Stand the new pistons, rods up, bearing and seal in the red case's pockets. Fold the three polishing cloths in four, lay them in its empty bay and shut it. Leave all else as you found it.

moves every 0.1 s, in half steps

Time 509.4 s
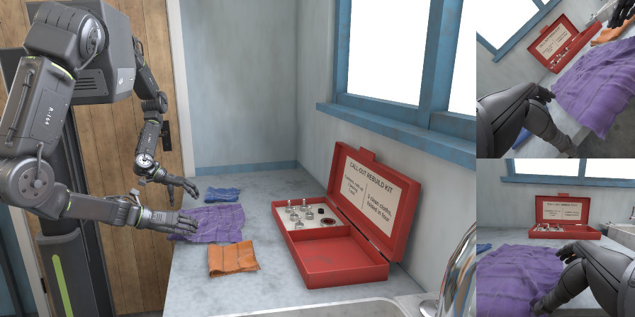C516 R454614467531573561595480476080t513489603i518589604m504589605r490589602l477586587e398545388 L447618523531595497406531511081t513511603i518412605m503411606r489410603l477415587e414533583

hold
hold
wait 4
R504498500494500500500 L508496498500498504500
R510494501488498503500 L518492495500496508500
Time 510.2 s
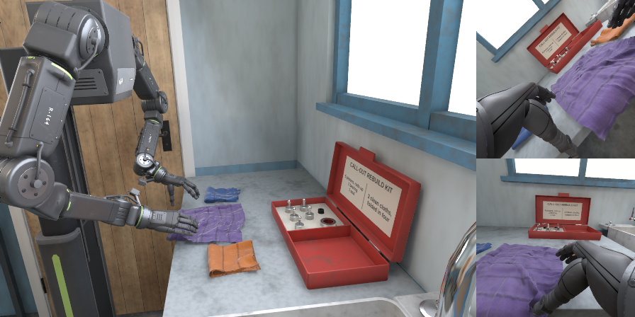C516 R454614466531574560595479476080t512489603i518589604m504589605r490590602l476588586e398545388 L447617523530595497405530510081t513511603i518412605m503411606r489410603l477415587e414533583

R520490503480494507500e508500498 L530486494501492514500
R528488505474490509500 L542482492501488520500
R534488506469488512500 L550480489501486524500
R536488508465488514500 L557480487501486524500
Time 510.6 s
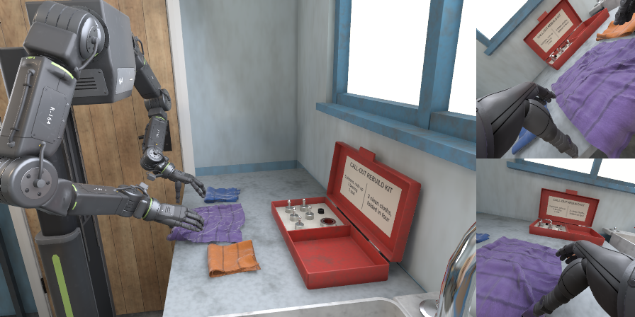C516 R459612467524584549597482484080t513489603i518589604m504589605r490590602l476588586e400545387 L454615522519598499402519503081t513511603i518412605m503411606r489410603l477415587e418531584

R538488508465488514500 L561486489499488520500e542494494
R541492510465486512500 L568492490499490516500e546498490
R547498510463486512500 L572498490499492512500e545500486
R555504511463486512500 L574502490501492510500e543504482
